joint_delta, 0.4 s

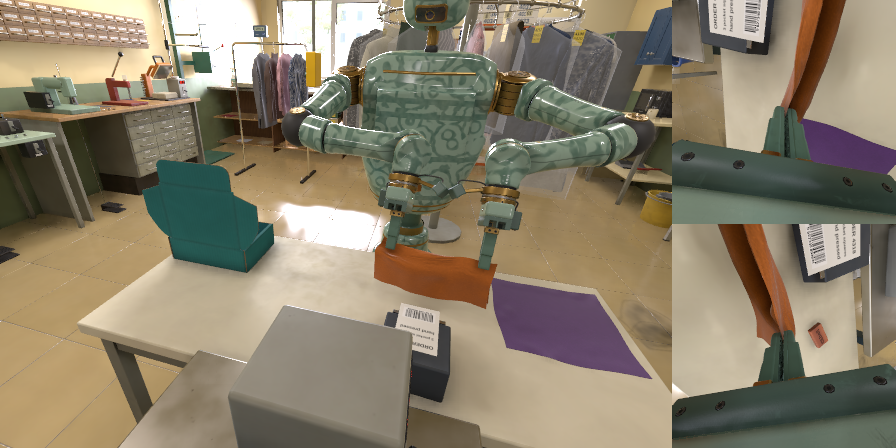R joints 80 15 -90 97 84 -107 35, 501 -23 973, 42 -6 -91, 90 -11 42, 2. L joints 81 42 -91 108 79 -84 -1, 523 167 973, 42 -6 -91, -90 10 -42, 2. Torso joints 382. Base. Camera 1123 9 1328, -86 -22 -45, -26 96 2

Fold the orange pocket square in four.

R457495477482417539494498 L461492474481417553501498 B500500500
